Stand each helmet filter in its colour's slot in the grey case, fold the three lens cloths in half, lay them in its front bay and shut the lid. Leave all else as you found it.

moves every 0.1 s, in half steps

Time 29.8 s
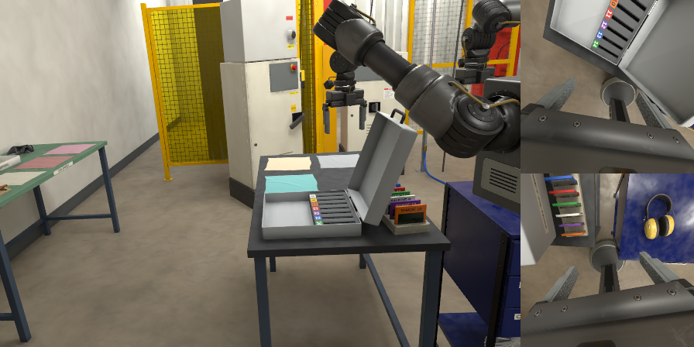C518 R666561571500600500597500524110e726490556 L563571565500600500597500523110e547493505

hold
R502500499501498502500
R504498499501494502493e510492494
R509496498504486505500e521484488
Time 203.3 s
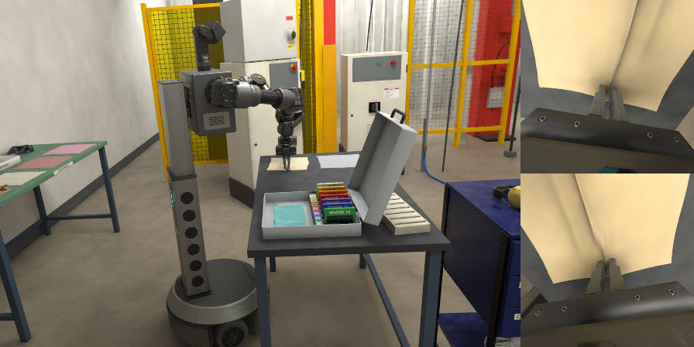C518 R526665773500600500599500489009e533565721 L532665824500600500401500512003e490556846

R502502499500500500495
R500502500500500500495
hold
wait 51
R502498499 L500498500
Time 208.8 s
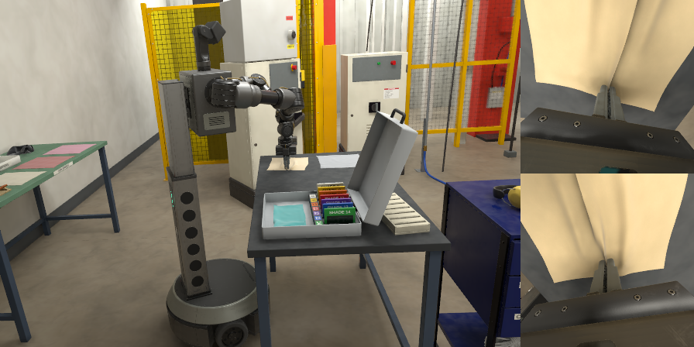C518 R526665773500600500599500489002e534565721 L532665824500600500401500512002e490556845

R502494499 L500494500
R502486499 L501486502
R500478500 L501476502
R499470498 L500468500
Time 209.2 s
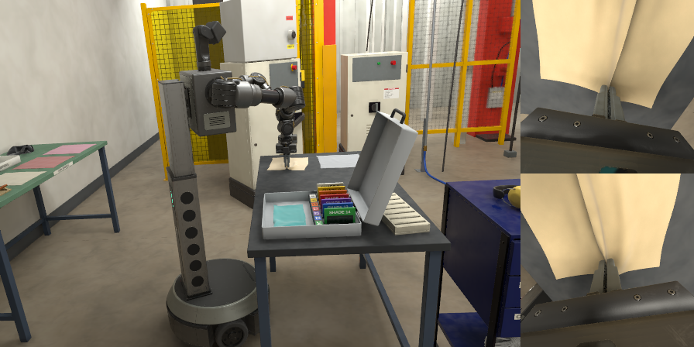C518 R526662773500600500599500489002e534563720 L532662824501600500401501512002e490554846

R499464498 L499464498
R500458500 L500460500
R500456500 L500456500
R500454500 L500454500
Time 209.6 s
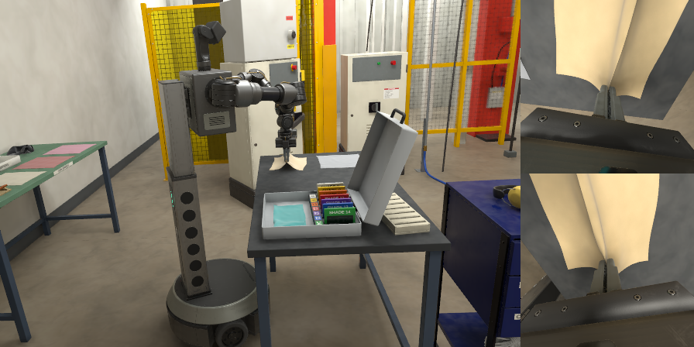C518 R526654773500600501599500489002e536558719 L532654824501600500401501512002e489548848

R500454500 L499452498
R499452498e504460499 L500452500e494460505
R500452500 L500452500
R500452500 L500452500
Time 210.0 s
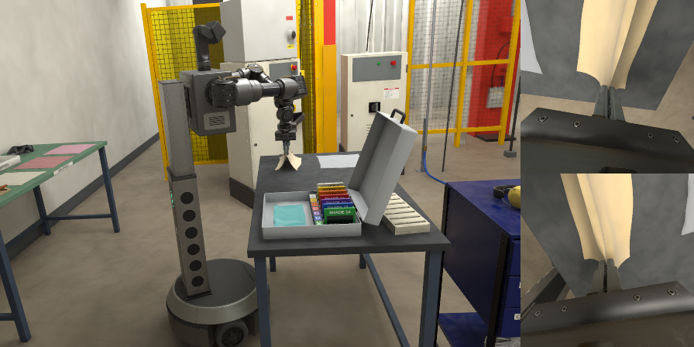C518 R526644773500600501599500489002e537550719 L532644824501600500401501512002e487541849

R500452500 L499454498
R499452498 L500454500
R499454498e499458498 L500454500
R502454496e496444501 L499452498498498501500
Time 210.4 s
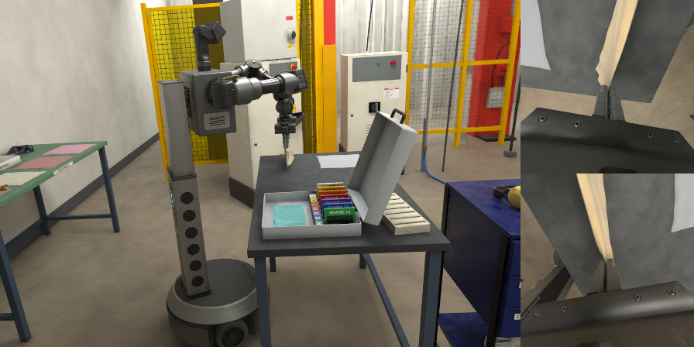C518 R526635773500600500599500489002e538544718 L532635824501600500401501512002e486535850

R505454493498498501500 L498454494498496501500
R510456487500492500500 L494458487500492500500
R515464477500488500500 L493464477501488502500
R524468466500482500500 L491468465501482502500
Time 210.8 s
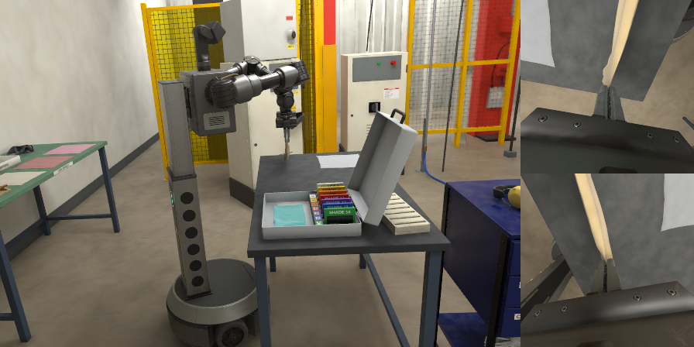C518 R528626770500600500600500495002e539535715 L531626821500600500400500505002e485530850

R529472460498478501500 L489470459500478500500
R532472457500476500500 L487472456500476500500
R529474457500474500500 L487474456500476500500e507482486
R530476458500474500500 L487478451500474500500e512482480
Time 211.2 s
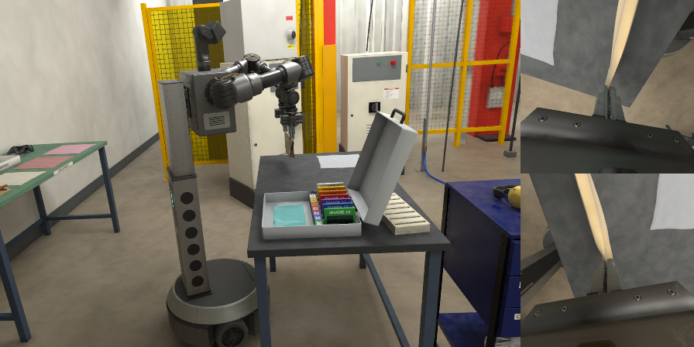C518 R534621761500600500599500512002e543529706 L528621812501600500401501488002e486526848

R532480457498474501500 L489480449500474500500
R533484456498474501500 L487482448498474501500
R535486457500474500500 L486486446498474501500
R533488459500474500500e510478460 L486490446498474501500
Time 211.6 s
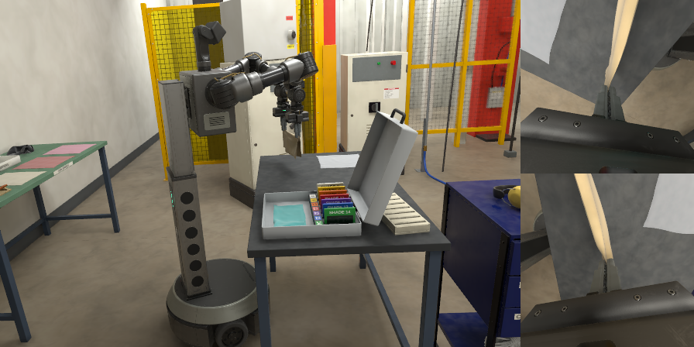C518 R541618753500600500595500530002e546525697 L526618801500600500405500470002e488524844

R529490463500476500500 L487490451500476500500
R522492473500482500500 L490492461500482500500
R514496483499488498500 L495496475500488500500
R506498492499494498500 L497498490
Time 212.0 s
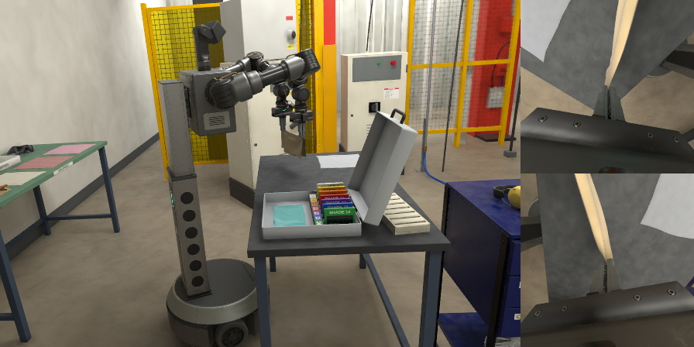C518 R545616748500600500591500541002e547522692 L524616794501600500409501459002e491524840

L499500498500496500500
R500500500 L498500501500498500500
hold
hold
hold
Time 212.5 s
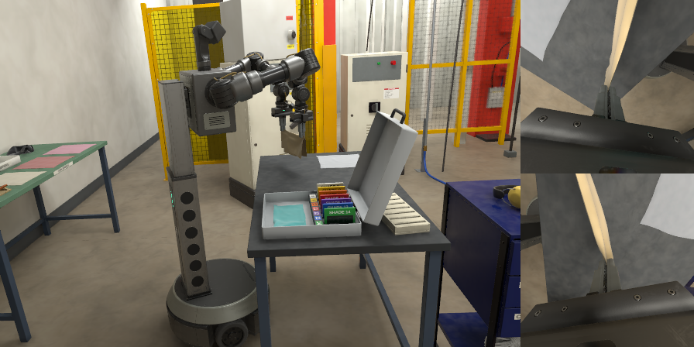C518 R546616748500600500591500542002e547522691 L524616794500600500409500458002e491524840

hold
hold
hold
B499500499
B493500492
